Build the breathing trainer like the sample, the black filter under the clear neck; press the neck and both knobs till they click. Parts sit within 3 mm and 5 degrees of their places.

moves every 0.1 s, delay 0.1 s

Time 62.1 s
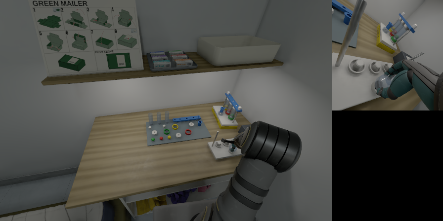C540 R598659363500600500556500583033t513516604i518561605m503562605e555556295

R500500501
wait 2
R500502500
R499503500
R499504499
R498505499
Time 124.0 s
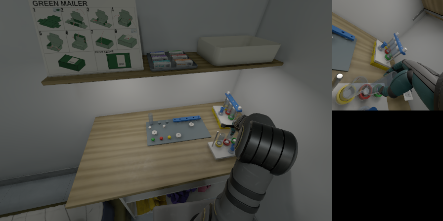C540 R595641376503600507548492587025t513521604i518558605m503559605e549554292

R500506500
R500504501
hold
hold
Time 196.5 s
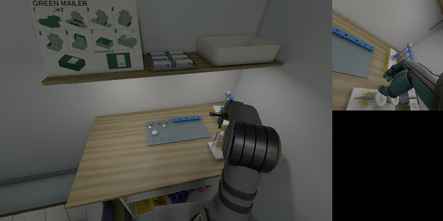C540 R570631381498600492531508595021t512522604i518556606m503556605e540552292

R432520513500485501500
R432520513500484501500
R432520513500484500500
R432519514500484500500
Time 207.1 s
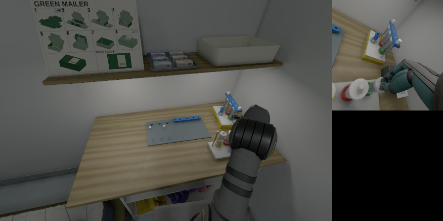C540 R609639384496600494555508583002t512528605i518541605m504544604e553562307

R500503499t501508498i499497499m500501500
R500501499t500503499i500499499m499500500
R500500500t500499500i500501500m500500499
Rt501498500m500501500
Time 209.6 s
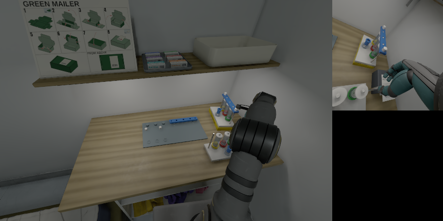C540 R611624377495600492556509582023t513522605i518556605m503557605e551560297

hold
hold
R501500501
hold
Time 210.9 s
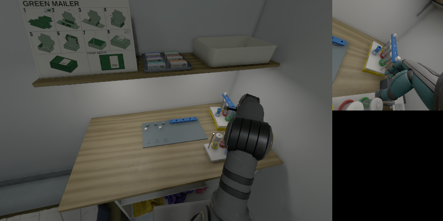C540 R594632387497600495545506589043t512512605i518567605m503567605e548561300

R444527537504483500500
R444527537504482500500
R445527537504482499500
R445528536504482499500
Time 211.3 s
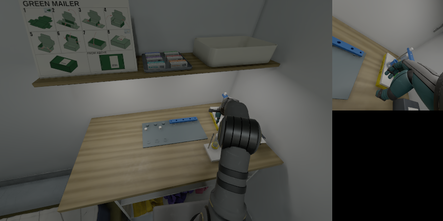C540 R579639397498600498529503596043t512512605i518567605m503567605e547564304

R445527536504482499500
R444527536504483500500
R445527536504483500500
R445527536504483500500
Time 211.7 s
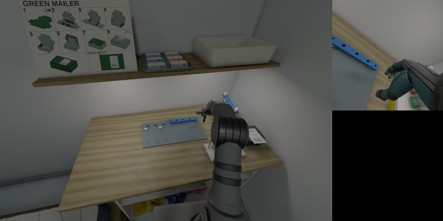C540 R561648409499600501510499600043t512512605i518567605m503567605e545570311

R445527536504484499500
R447526535504485499500
R450525532503487500500
R459520526503490500500
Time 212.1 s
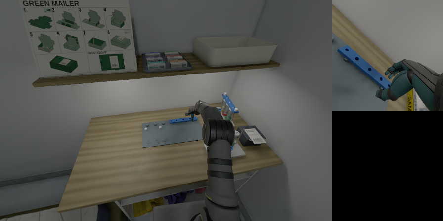C540 R542658422500600505490495599043t512512605i518567605m503567605e542584321

R469516520502493500500
R482512512
R491511506501498500500
R497509502
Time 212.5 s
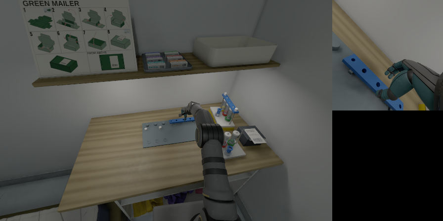C540 R534662427499600506484494599043t512512605i518567605m503567605e540591324

R500507501
R501504500
R501502500
hold
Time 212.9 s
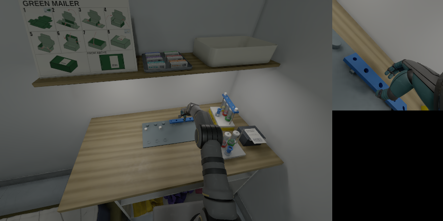C540 R534664427499600507484493598043t512512605i518567605m503567605e539593325

R500501500
hold
hold
hold
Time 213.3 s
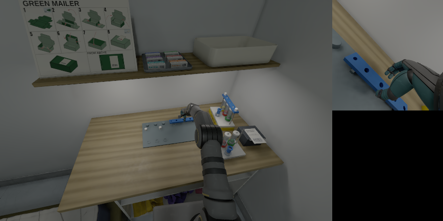C540 R533665427499600507484493598043t512512605i518567605m503567605e539593325

R501504499
R502508498500500501500t500504500i500497500m500497500
R502512498t500507500i500495500m500495500
R501511499
R500508500t500505500i500495500m500495500
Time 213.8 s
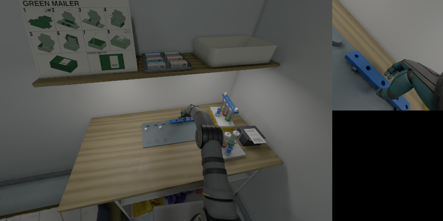C540 R534667427498600507484493598035t512516605i518564605m503563605e540594325

R500504500t500504500i500495500m500495500
Rt500499500m500495500
Rt500502500i499500500m501500500
Rt501506498i500498499m500499499
Rt501512498i500496499m500498499
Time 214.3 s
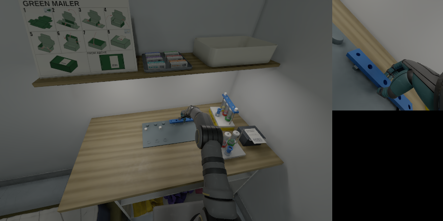C540 R534669427498600507484493598029t513519604i518560605m503561605e540595326

Rt501512497i500494499m500497499
R500500500i500493499m500496499
R500495500
R500485500
R504471497
R509457492
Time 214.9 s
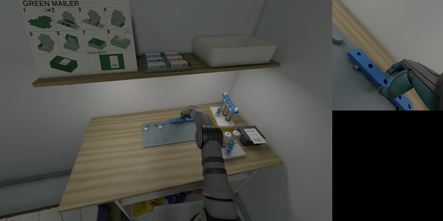C540 R534668427498600507484493598028t513520604i518560605m503561605e540594326

R518453482
R528455471
R537463462
R543470456
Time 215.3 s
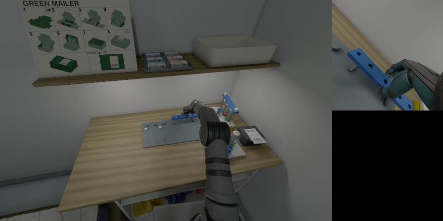C540 R538655423498600507484493598028t513520604i518560605m503561605e543583320

R546475453499499500500
R547477452
R547478452
R547479452
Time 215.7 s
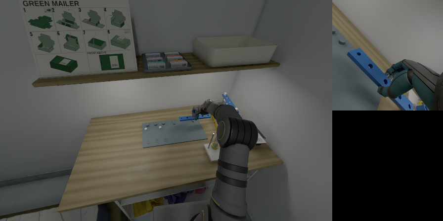C540 R554645406499600507483493598028t513520604i518560605m503561605e553567305

R547479452500499500500
R546479452
R546479452
R547479452
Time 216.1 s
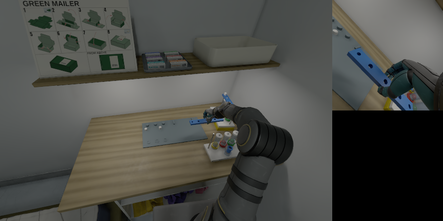C540 R567639393499600507483492598028t513520604i518560605m503561605e558561296

R546479454
R544480456
R538483462
R530486469t500510498
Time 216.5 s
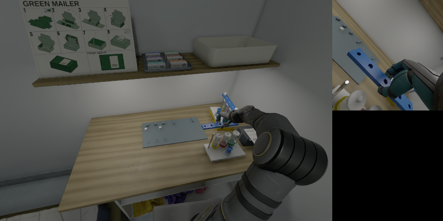C540 R583632376499600508482492598028t513520604i518560605m503561605e559556283

R520492479
R511499489
R505505495
R502507499
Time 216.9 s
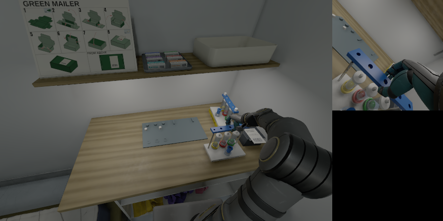C540 R589629370499600507482492598028t512520604i518560605m503560605e559555280

R501506500
R500505501
hold
hold
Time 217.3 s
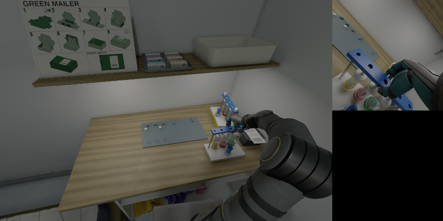C540 R590631369498600507482493598028t512520604i518560605m503560605e560555280

hold
R500500500
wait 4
R500503500500499500500
R500506500
R500508500
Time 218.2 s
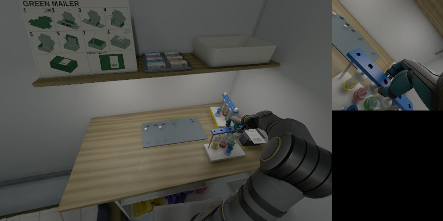C540 R589632369498600507482493598028t512520604i518560605m503560605e560555280

R500508500
R499506500
hold
hold
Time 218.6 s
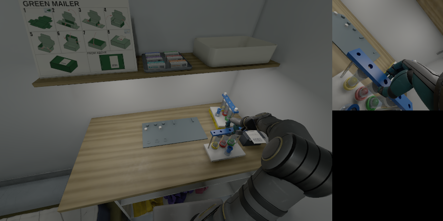C540 R589634369498600507482493598028t512520604i518560605m503560605e561556281

hold
hold
R500504500
R500508500
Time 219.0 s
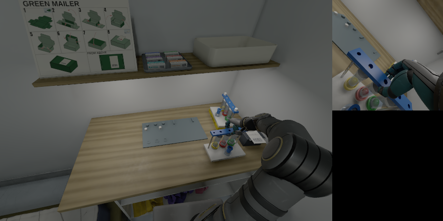C540 R589635369498600507482493598028t512520604i518560605m503560605e561556281

R500512500
R500512500
R500510500
R500507500
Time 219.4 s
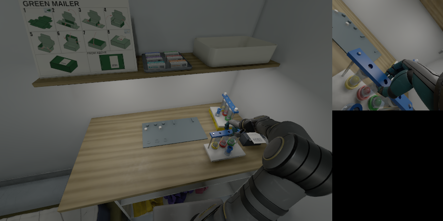C540 R589639369498600507482493598028t512520604i518560605m503560605e563557281

hold
R500502501
hold
hold
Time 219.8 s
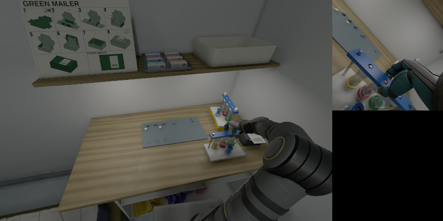C540 R589640369498600507482493598028t512520604i518560605m503560605e563557282

hold
R500499500t500505499i500497499m500498499
Rt500501500i500499500m500499500
Rt500499500i500501500m500501500
R500497500t500499500i500502500m500502500
R500490500t500498500i500502500m500503500
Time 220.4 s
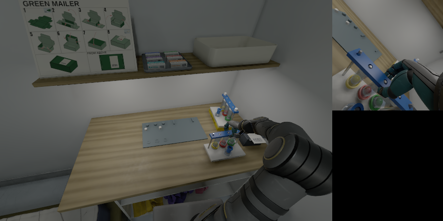C540 R589640369498600507482493598031t512518604i518561605m503562605e563557282

R498481501t500497500i500503500m500503500
R488476506t500493500i500505500m500505500
R474477511499499500500t500501500i500498500m500497500
R456488518t501506500m500497500
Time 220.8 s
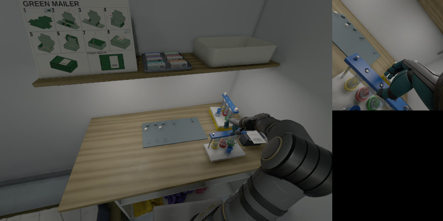C540 R588634370498600507482493598039t512514604i518565605m503566605e561556281

R443500523499499500500t500503500i500498500m500498500
R435509526499499500500t500502500i500499500m500499500
R433512528499498500500t500499500i500499500m500498500
R432513528
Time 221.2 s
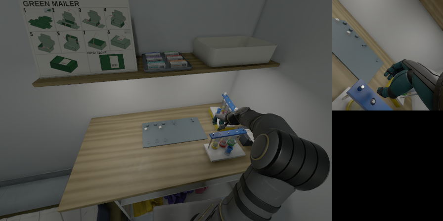C540 R570634377498600506480494598032t513518604i518562605m503562605e555554283

R432514528499498500500
R432513528499498499500
R432514527
R432513527499498499500
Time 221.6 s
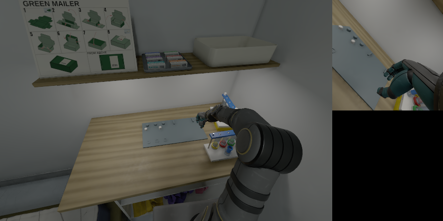C540 R546639387499600504478496597031t513518604i518561605m503561605e549556291

R431513527
R431513528499498500500
R431513528499498500500
R432514528
